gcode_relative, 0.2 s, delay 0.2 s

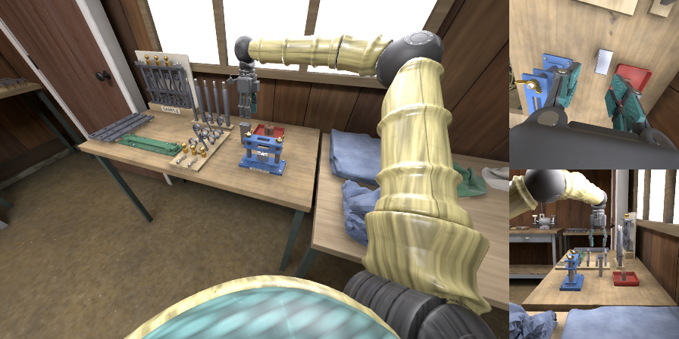R 833 -278 188, -1 0 -100, 71 -71 -1, 54. Base. Head -21 42. Camera 128 -31 513, 69 -27 -67, -37 -93 0

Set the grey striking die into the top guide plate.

G91 G1 X1.9 Y0.7 Z-11.3 A0.3 B-0.5 C0.3 S53.7
